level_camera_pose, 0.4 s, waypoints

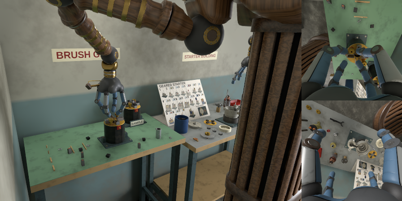R 702 313 1468, 0 100 0, -99 0 -16, 195, tips 0 -110 179, 109 0 179, 0 109 179, -109 0 179. L -191 386 998, 0 100 0, -99 0 16, 47, tips 0 32 179, 31 1 178, 0 -34 179, -33 0 179. Base. Camera 1373, 1 31 95, 100 -3 0
R675578617500600500401500484195t500500500i500500500m500500500r500500500 L452596499500600500401500516047t500500500i500500500m500500500r500500500 B500500500

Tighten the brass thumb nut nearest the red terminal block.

L452594499500600500400500498045m500502500r501500500
